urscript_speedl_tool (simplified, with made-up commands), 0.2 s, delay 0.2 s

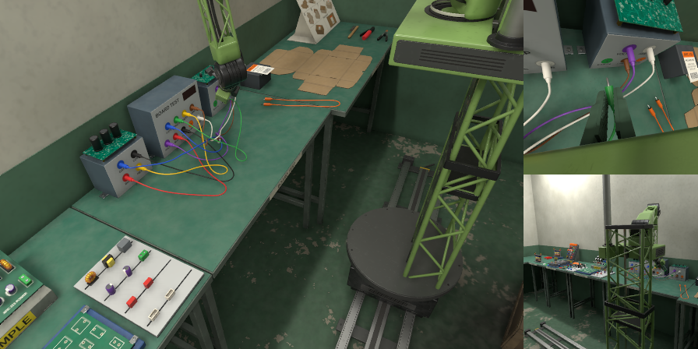R -183 678 1256, -22 74 63, 40 -52 75, 12. Base. Camera 790, -3 65 76, 100 5 0

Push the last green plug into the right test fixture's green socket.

speedl(in_tool([0.002, -0.001, 0.106, 0.04, 0.00, 0.02]), a=5)
rq_move(254)
set_base([0.000, 0.000, 0.00])
